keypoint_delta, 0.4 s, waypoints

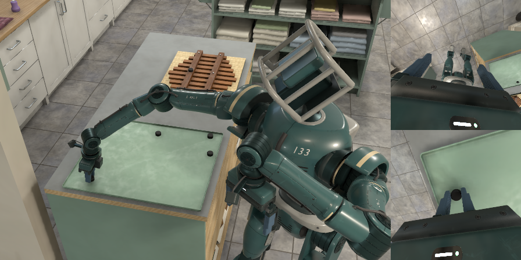R -433 1265 1274, -18 98 5, 23 -1 97, 25. L 117 850 721, 0 100 0, -65 0 76, 110. Base. Camera 1297, -1 63 78, 100 1 0

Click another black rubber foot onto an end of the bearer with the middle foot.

R499429500507499525495500477 L500500500 B500500500
